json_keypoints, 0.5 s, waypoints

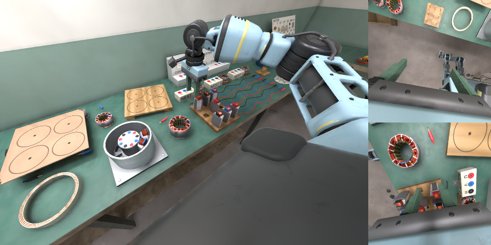R 552 -351 150, 1 1 -100, 100 -6 0, 44. L 279 432 434, 0 0 -100, 0 -100 0, 110. Base. Head -36 48. Camera 193 -46 462, 54 -39 -74, -59 -81 0
{"right": {"points": [551.0, -352.7, 270.4, 519.8, -349.4, 150.2, 583.4, -353.1, 150.5]}, "left": {"points": [278.5, 432.3, 553.7, 278.9, 367.2, 433.7, 278.9, 497.2, 433.7]}, "base": [0.0, 0.0, 0.000], "head": [-0.628, 0.838]}

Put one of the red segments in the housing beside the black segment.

{"right": {"points": [560.5, -403.2, 252.4, 529.3, -402.0, 132.2, 593.1, -403.5, 132.5]}, "left": {"points": [278.2, 432.2, 553.6, 278.3, 367.2, 433.6, 278.5, 497.2, 433.6]}, "base": [-0.2, -0.3, 0.000]}
